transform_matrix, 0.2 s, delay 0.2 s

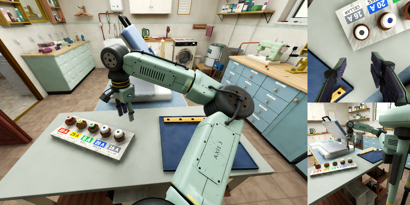R 610 116 162, 0 1 -100, 67 74 1, 50. Base. Camera 243 -1 504, 80 -1 -60, -1 -100 0
matrix: -0.738 0.675 0.005 0.610 0.675 0.738 0.010 0.116 0.003 0.010 -1.000 0.162; gripper: 0.050
base: 0.000 0.000 0.000

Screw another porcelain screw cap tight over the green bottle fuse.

matrix: -0.974 0.225 0.005 0.619 0.225 0.974 0.000 0.011 -0.005 0.001 -1.000 0.161
